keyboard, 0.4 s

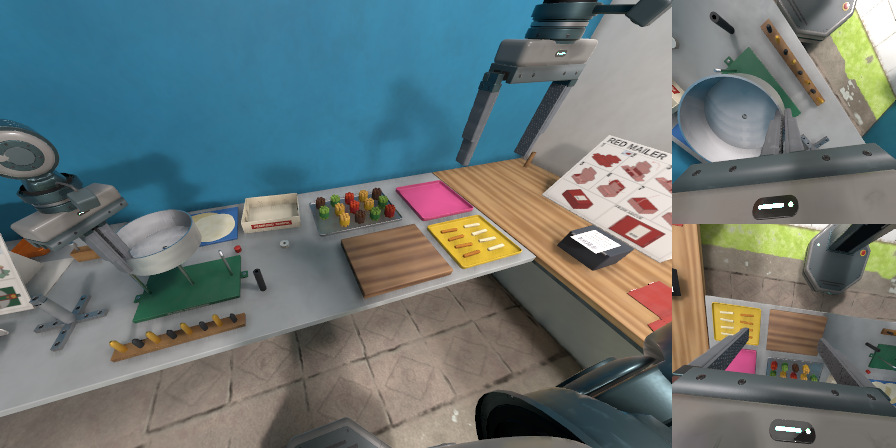R 301 181 407, 0 100 0, -96 0 -28, 128. L -453 390 304, 0 100 0, -23 0 -97, 4. Base. Camera 600, 0 67 75, 100 0 0

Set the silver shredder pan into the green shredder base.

L> d1 f11 s1 x4
